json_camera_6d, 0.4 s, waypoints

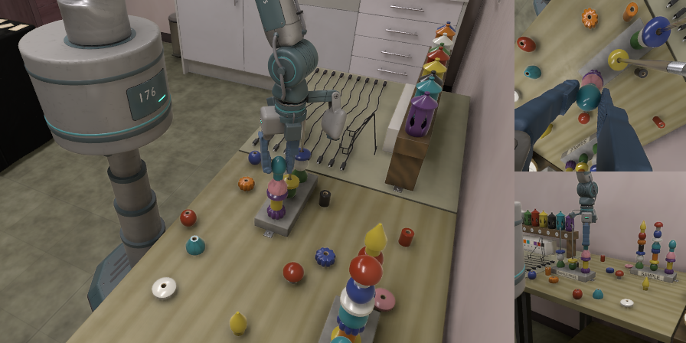R 66 -13 892, -1 78 63, 99 -9 12, 35. Base. Camera 731, 0 -78 -62
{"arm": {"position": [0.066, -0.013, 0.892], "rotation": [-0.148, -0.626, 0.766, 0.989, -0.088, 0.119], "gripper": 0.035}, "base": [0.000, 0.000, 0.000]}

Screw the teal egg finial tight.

{"arm": {"position": [0.065, -0.001, 0.879], "rotation": [0.672, -0.463, 0.578, 0.741, 0.421, -0.523], "gripper": 0.000}, "base": [0.000, 0.000, 0.000]}
